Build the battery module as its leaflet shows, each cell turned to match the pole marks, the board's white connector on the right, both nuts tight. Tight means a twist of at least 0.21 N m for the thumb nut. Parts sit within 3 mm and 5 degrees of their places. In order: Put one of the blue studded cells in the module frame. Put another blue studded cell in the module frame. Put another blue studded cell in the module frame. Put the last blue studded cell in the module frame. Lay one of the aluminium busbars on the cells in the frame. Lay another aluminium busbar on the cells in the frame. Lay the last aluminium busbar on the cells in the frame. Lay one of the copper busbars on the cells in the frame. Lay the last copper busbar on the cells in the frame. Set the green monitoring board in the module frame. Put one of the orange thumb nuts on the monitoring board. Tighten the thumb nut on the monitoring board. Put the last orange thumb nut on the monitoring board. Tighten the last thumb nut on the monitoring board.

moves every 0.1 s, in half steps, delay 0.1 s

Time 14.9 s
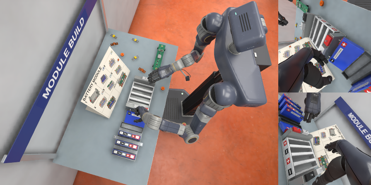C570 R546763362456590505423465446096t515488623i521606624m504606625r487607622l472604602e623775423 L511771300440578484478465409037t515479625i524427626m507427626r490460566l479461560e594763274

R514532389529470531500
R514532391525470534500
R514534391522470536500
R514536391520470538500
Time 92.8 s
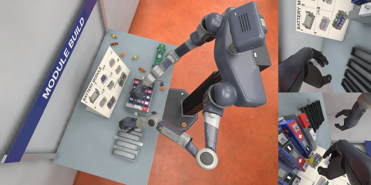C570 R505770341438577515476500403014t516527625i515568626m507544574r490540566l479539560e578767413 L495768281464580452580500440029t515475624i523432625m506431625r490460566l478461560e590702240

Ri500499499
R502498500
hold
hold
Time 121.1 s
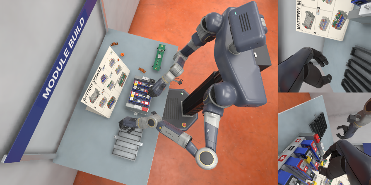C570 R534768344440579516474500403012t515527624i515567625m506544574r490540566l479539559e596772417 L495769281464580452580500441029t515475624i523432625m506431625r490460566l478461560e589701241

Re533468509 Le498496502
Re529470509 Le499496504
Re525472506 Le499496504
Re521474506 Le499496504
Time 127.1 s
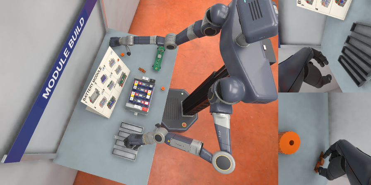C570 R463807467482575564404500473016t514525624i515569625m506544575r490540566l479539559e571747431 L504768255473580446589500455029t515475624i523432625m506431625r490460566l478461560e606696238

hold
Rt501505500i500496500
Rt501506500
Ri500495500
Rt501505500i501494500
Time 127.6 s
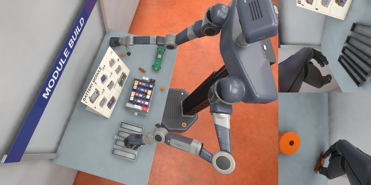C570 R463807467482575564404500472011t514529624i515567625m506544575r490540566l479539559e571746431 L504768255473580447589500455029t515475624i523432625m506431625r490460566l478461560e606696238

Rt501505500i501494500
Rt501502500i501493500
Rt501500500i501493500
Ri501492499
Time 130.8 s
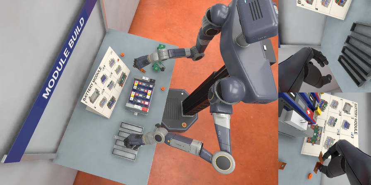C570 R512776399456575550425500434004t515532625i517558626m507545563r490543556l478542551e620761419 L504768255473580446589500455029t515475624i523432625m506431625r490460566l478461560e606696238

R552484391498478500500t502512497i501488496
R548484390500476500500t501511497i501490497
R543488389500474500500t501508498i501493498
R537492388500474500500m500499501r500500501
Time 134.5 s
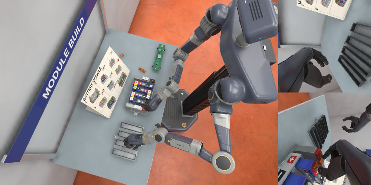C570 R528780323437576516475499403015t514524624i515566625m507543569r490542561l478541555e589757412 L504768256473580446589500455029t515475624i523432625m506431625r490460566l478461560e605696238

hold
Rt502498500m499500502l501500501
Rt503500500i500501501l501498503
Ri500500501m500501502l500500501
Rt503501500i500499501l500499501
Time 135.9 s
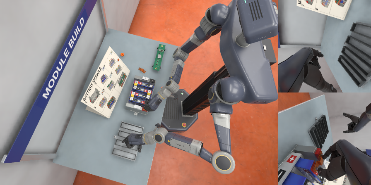C570 R528780323437576516475499403016t514523625i515565625m506544574r490541566l478539559e589757412 L504768255473580446589500455071t515511623i515395624m506456578r490460566l478461560e606696238

Rt504503500 Lt500494501i500502501m500500496
R504494499t504504500i500501501 Lt500485502i500510502
R504486501 Lt500484501i500512501
R502474511i500501500 Lt500488500i500513500
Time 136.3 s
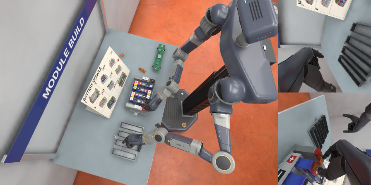C570 R528779322437576516475500403014t516525625i515565626m506544575r490541566l478539559e589757412 L504768255473580446589500455057t515501625i515402626m506456574r490460566l478461560e606696238

R498464524500504500500t500501500 Lt500490500i500510500
R496466550500508500500t498500500 L503498517t500486500i500512500
R492472576500512500500t497500500 L507498534t500486500i500512500
R490482598500516498500i500501500 L510498560500502498500t500490500i500511500e483514503
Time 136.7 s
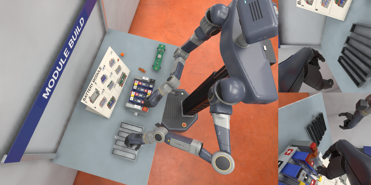C570 R527773330438576518471500404012t517527625i515565625m506544575r490541566l478539559e591758413 L504768257473580447589500455034t515485625i515418626m506456574r490460566l478461560e605697238

R488490610498518498500 L512498585502502498500t500492500i500512500e473518506
R487494615500520500500 L515500606504502499500t501496499i501507499m500500499r500500499l501500499e468536511
R487496617500520500500 L515502616505502497500t500501500i500502500m500500501r500499500l501500500e457546517
R487496617500520498500 L517502618505504497500t500498499i500503499m500500501e445546523
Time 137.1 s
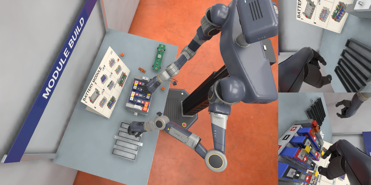C570 R525771354441577526458499409013t515527625i515566625m506544575r490541566l478539559e606761420 L507769277473582449589500454018t515476624i516430625m506457574r490460566l479461560e601702240

R487496617500520498500 L517500620t501485497i501515497m500500498r500500498l500499498e436548530
R487498617500520500500 L517500620502502498500t500499500i500501500m500500499r500501500l500499500e429550539
R487498617500520500500 L517502620505504497500t501490498i501509498m500500499r500500499l500500499e427548547
R487496617500520498500 L517502620505504497500t499506502i499494502m500500502r500500501l500500501e424546556
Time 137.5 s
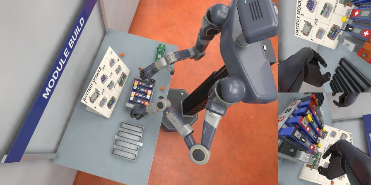C570 R521770380447578534445499416013t515527625i515566625m506544575r490541566l478539559e621761420 L510769303474584452588500452009t516470623i516436624m506457573r490460565l479460559e587713246

R487496615500520498500 L516500622504502499500i499495501m500500501e422546568
R487498617500522500500 L516500622504502499500e422542578
R487498617500520500500 L517502620504504499500t500503500e427536585
R487498617500520498500 L517502620504504499500
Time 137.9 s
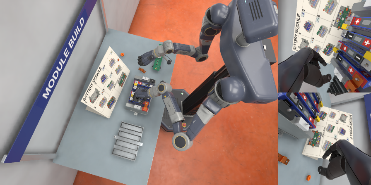C570 R518770406453578541433499426013t515527625i515566625m506544575r490541566l478539559e627760416 L514770330474586456586500450015t515474625i515432625m506457574r490460566l478461559e571723261

R487496617500520500500 L517502620504504499500
R485496615500520500500 L517502618505504497500e447520603
R487498615498520500500 L517500618e450510605
R487498615500520500500 L517502618504504499500e460506609
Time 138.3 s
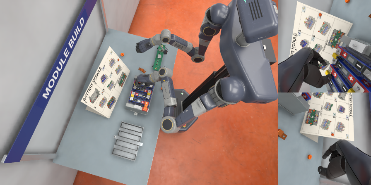C570 R515769436461579548421499438013t515527625i515566625m506544575r490541566l478539559e621761415 L517770360475588459585499448016t515475624i515432625m506457574r490460566l478461559e555730289

R487496615500520498500 L517506618504504499500e470504607
R487496615498520498500 L516518612504504499500e483504601
R487496615500520500500 L515534604504504499500e495504592
R489496606500518500500 L513556591504502499500e505508580
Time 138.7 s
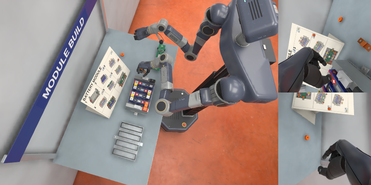C570 R512769462470580552413500451013t515527625i515566625m506544575r490541566l478539559e610761420 L520775385476589461584499446016t515475624i515432625m506457574r490460566l478461559e551731311

R489496593500516500500 L513574581504502499500e514514573
R493496570500512500500 L511580571506504499500e518514564
R496496546500508500500 L510576562
R498496522 L507558546
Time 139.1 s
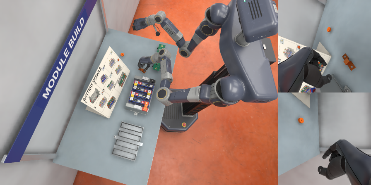C570 R510769479475580554409500459013t515527625i515566625m506544575r490541566l478539559e602760426 L523792402477590463583499445016t515475624i515432625m506457574r490460566l478461559e554733327

L505538529
L504520513
hold
hold
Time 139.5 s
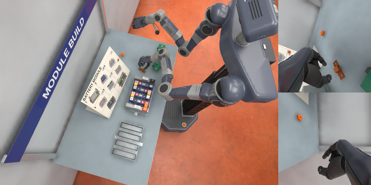C570 R510769480476580554409500459013t515527625i515566625m506544575r490541566l478539559e601760426 L523797406476590464583500444016t515475624i515432625m506457574r490460566l478461559e556734332

hold
hold
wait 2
R503498494 L503498496
hold
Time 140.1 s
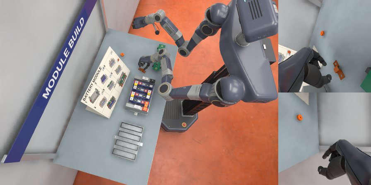C570 R510769480475580555409500459013t515527625i515566625m506544575r490541566l478539559e601760426 L523797406476590464583500444016t515475624i515432625m506457574r490460566l478461559e556734332

hold
hold
L501514496502502498500
L501528494
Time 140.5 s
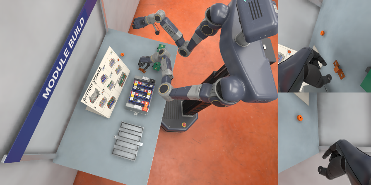C570 R510769479475580555409500459013t515527625i515566625m506544575r490541566l478539559e602760426 L523797406476590464583500444016t515475624i515432625m506457574r490460566l478461559e556734331

L501538494
L500540498
L502530498
L502516498
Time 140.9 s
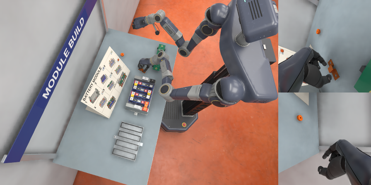C570 R510769479475580555409500459013t515527625i515566625m506544575r490541566l478539559e601760426 L523805405477591465583500444016t515475624i515432625m506457574r490460566l478461559e559736332

L500506498
hold
hold
Lt501499500
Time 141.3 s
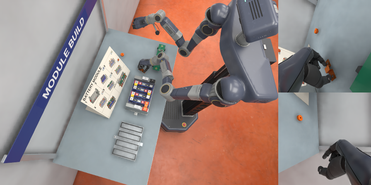C570 R510769479475580555409500459013t515527625i515566625m506544575r490541566l478539559e601760426 L523807405477591466583500444016t515475624i515432625m506457574r490460566l478461559e559737332

Lt501495500i500502500
Li500503500
Lt501494500
Lt501495500i500504500
Lt501495500i500504500
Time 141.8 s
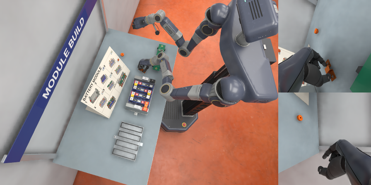C570 R510769479475580555409500459013t515527625i515566625m506544575r490541566l478539559e601760426 L523807406477591466582500443011t514471625i515434625m506457574r490460566l478461559e559737332

Lt501495500i501505500
Lt501495500i501505500
Lt501499500i501506500
Li501506500
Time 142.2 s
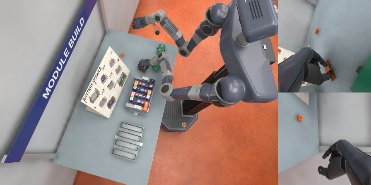C570 R510769479475580555409500459013t515527625i515566625m506544575r490541566l478539559e601760426 L523807406476591466582500443007t514469625i515437626m506457574r490460566l478461559e559737332

Li501507499
Li501508499
Lt501493498i501507498
Lt501489497i502510497m500500498r500500498l501500498
Lt501489497i502511496m500500497r500500497
Lm500500497r500500497l500500497
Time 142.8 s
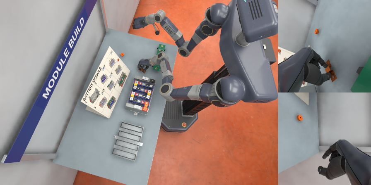C570 R510769479475580555409500459013t515527625i515566625m506544575r490541566l478539559e601760426 L523807406476591466582500443005t515468625i516441626m506457574r490460566l479461559e559737332

Lt501489497m500500497r500500497
Lt501488497i502511497m500500497r500500497l500500498
Lt501487496i502512496m500500497l501499498
Lt501486496i502513496m500500497r500499498l501499498
Lt501485496i502514495m500500497r500499498l500499498
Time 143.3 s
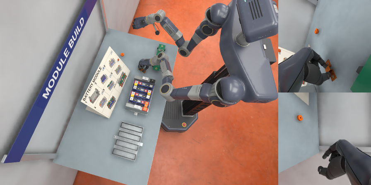C570 R510769479475580555409500459013t515527625i515566625m506544575r490541566l478539559e601760426 L523807406476591466582500443004t515467624i516441626m506456568r490460561l479460555e559737332

L503494496t502484495i503515494m500500497r500499497l500500498
L505482493500502500500e489492492
L506458487500510500500t501486496i502513496m500499497r500499498l500499498
L512434476500518500500t501491497i501508497
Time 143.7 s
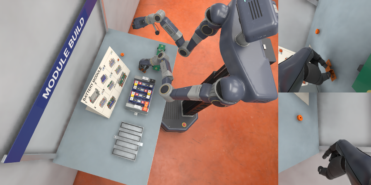C570 R510769479475580554409500459013t515527625i515566625m506544575r490541566l478539559e601760426 L523804405476591466581500442004t515467625i517442626m506456565r490459558l478459553e558736331

L519414459500532500500t501492498i501508498r500499499
L523402447500546500500t501490497i501510497r499499499e471478392
L527400436500554498500t501489497i501511496e471464382
L530406430498558498500t502487496i502513495r500499499e478452375
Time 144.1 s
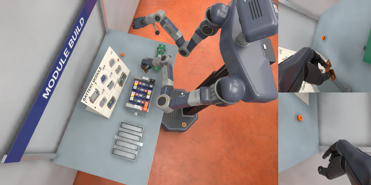C570 R510769479475580555409500459013t515527625i515566625m506544575r490541566l478539559e602760426 L527785396467591475562501422004t515467625i516441626m506455563r490458556l478458551e553734313

L533424424498564500500t502486496i503514495e492440367
L533448420498570500500t502484495i503515495e502422363
L536474417498572500500e512404366
L536494417498570498500e513380387
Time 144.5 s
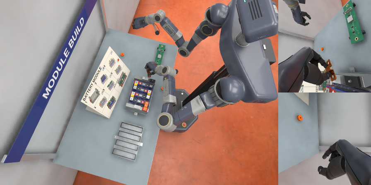C570 R510769479475580555409500459013t515527625i515566625m506544575r490541566l478539559e601760426 L533771380458591493517500401004t515467625i517441626m506455563r490457556l478458551e551721284

L530510430500560498500e506376426
L521520447500546498500
L511522469500526498500
L502520486500510498500
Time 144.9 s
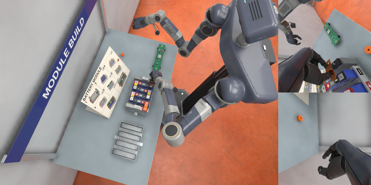C570 R510768479475580555409500459013t515527625i515566625m506544575r490541566l478539559e601760426 L539774367459591509477500403004t515467624i517441626m506455563r490457556l478458551e552697267

L501512496500504500500t502487496i501513495
L500504498500502500500t502491498i500508497
L502500498t502492498i500507498r500500501
Lm500500501l501500501
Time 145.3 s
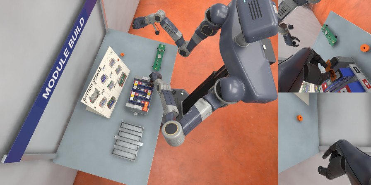C570 R510769479475580555409500459013t515527625i515566625m506544575r490541566l478539559e601760426 L539776366460591511474500403005t516467625i516441626m506455563r490457556l478458551e552693267

Lt501492498
L504500503500498498500m500500502r500500501
hold
L504504503500500498500
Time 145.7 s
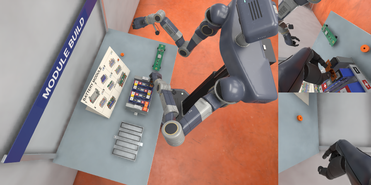C570 R510769479475580555409500459013t515527625i515566625m506544575r490541566l478539559e601760426 L539776367461591511475500403005t516467625i516441626m507455565r490457557l479458552e552693267

L502510500500500498500
L502512500
L504512501
L502510498
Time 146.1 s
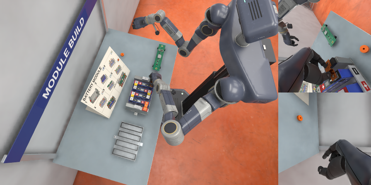C570 R510769479475580555409500459013t515527625i515566625m506544575r490541566l478539559e601760426 L539779367462592511475501403005t516467625i516441626m507455565r490457558l479458552e551695268

L502508498
hold
hold
hold
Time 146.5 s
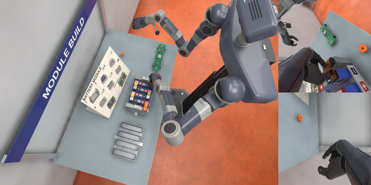C570 R510769479475580555409500459013t515527625i515566625m506544575r490541566l478539559e601760426 L539780367462592511475501403005t516467625i516441626m507455565r490457558l479458552e551696268

Lt500496499i501504499
Lt500499500i500501500
Lt500502500i500498500
Lt500503500i499497500
Lt500504500i499496500
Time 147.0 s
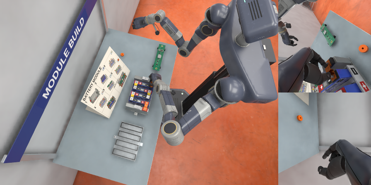C570 R510769479475580555409500459013t515527625i515566625m506544575r490541566l478539559e601760426 L539780367462592511475501403007t515469625i516439626m507455565r490457558l479458552e551696268

Lt500506500i499494500m500500502r500500502l500501502
Lt500506499i500495499r500500503l500502504
Lt500506500i500496499m500502505r500502506l500500503
Lt500505500l500501504
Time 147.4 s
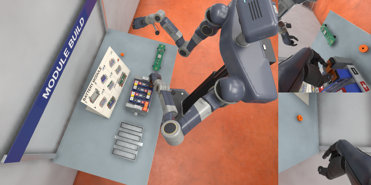C570 R510769479475580555409500459013t515527625i515566625m506544575r490541566l478539559e601760426 L539780367462592511475501403013t515473624i515435625m507455567r490458560l478460555e551696268

Lm500499503r499500502l501502503
Lm500500502r500500502l501501503
Lm500500502r500500502
Lm500500502l500500501
Lt501501501m499500502r500501501
hold
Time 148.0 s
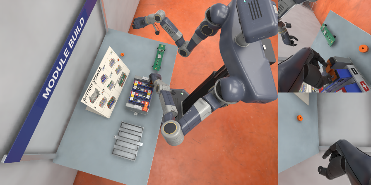C570 R510769479475580555409500459013t515527625i515566625m506544575r490541566l478539559e601760426 L539780367462592511475501403016t514475624i515433625m506457573r490460566l479461559e551696268

Rt500499500i500502500
Rt500491502i500512502m499501510 Lt502500501m500500501
Rt500477502i501524502m498510532 Lt502500500i499499501
Rt500468499i504531499m498538546 Li499500501
Rt500471496i507525497m499558536 Lt502500500
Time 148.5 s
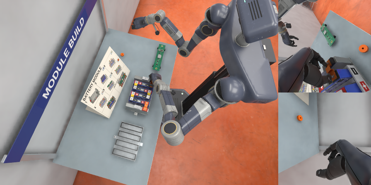C570 R510769479475580555409500459053t515505627i517591627m504556609r490541566l478539559e601760426 L539779367462592511475501403015t514475625i515432626m506457574r490460566l479461560e551696268

Ri507515497m502544516
Rm502526502
Rm502510499
Lt502499500i500501500
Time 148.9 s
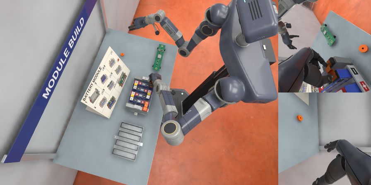C570 R510769479475580555409500459096t515488623i524605624m506603626r490541566l478539559e601760426 L539779367462592511475501403015t514475625i515433626m506457574r490460566l479461560e551696268

R505498497t500511502i500492501m500494500 L502500500i500501499
R516504488496494499500t500518502i500485501m500487501 L502492500
R530512477490486496500t500516501i500487500m500487500 L501480496500498500500t503499500
R551522464485476491500t500511500i500489500m500488500 L496468485500492500500t501499500
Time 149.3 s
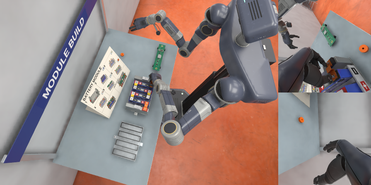C570 R512769477474581552410499456078t515501625i524593626m506596626r490541566l478539559e602760425 L539778367462592511475501403014t516474625i515434625m506457574r490460566l479461560e551695268

R567530448480468487500t500511500i500488500m500488500 L487460467502484502500t499499500
R579536436476460484500t500507500i500488500m500488500 L473464443501474506500
R586540431475456480500t500505500i500495500m500494500 L460474421500464510500
R587542429476456476500t500503500i500496500m500495500 L453482405500456512500
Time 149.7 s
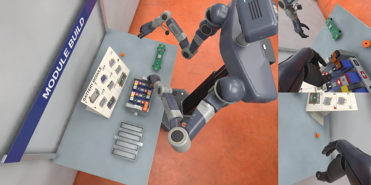C570 R529778463473592529427500432051t515513625i524579625m506580625r490541566l478539559e609761421 L533770355457590503494501400013t516473625i515434625m506457574r490460566l479461560e563695255

R587542429478456474500t500503500i500498500m500497500 L448488394498450512500
R587544429480454472500t500500499i500499500m500499500 L445492394498450512500
R584544431482454473500t500505499i500496499m500497499r500500499 L444492396496450512500
R577542436484458473500t500499500i500499500m500499500r500499500 L442490395494450511500
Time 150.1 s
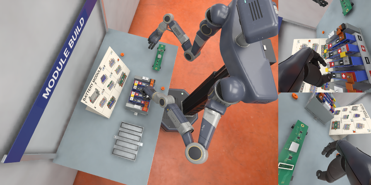C570 R548788446485599508454500411045t515516624i524576625m506577625r490541566l478539559e613762417 L520768330451586485532501405013t516473625i515434625m506457574r490460566l479461560e584705245

R566536444488466474500t500505500i500498500m500497500r500500499l501500500 L447492402494452511500
R542522464493478483500t500500501i500502500m500501500r500500501 L461494427494464509500
R521510481497488491500m500501500 L475496453495478505500
R513506492499494494500t500498500 L481496466495484503500
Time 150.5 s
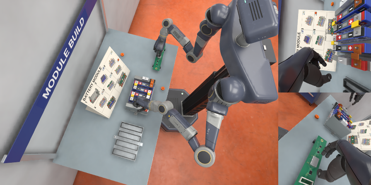C570 R557793437496600500470499405043t515518625i524576625m506576625r490540566l479539559e616761415 L512767314453583469555501417013t516473625i515434625m506457574r490460566l479461560e592710244

R511506494499494494500 L481496468497484504500
R510506491 L483496467497482504500
R507502495498498500500 L483496467497482504500
L486496471497486504500
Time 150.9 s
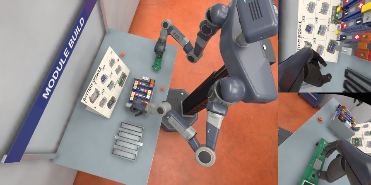C570 R559794436500600500474500404045t515517624i524577625m506577625r490540566l479539559e617761414 L507766306455581462565500424013t516473625i515434625m506457574r490460566l479461560e594713244

R502500500500500500500 L494498485
L499498496
hold
hold
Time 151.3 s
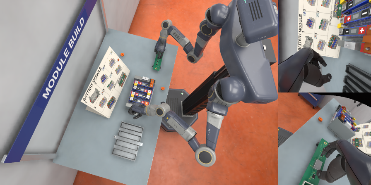C570 R560794435500600500474500403045t515517624i524577625m506577625r490540566l479539559e617761414 L505766303456580459569500427013t516473625i515434625m506457574r490460566l479461560e595714245

hold
hold
L503500505
hold
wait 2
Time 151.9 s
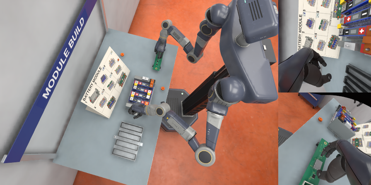C570 R560794435500600500474499403045t515517624i524577625m506577625r490540566l479539559e617761414 L505766303456580459569500427013t516473625i515434625m506457574r490460566l479461560e595715245

R502512502
R499524504
R500532502
R502534502
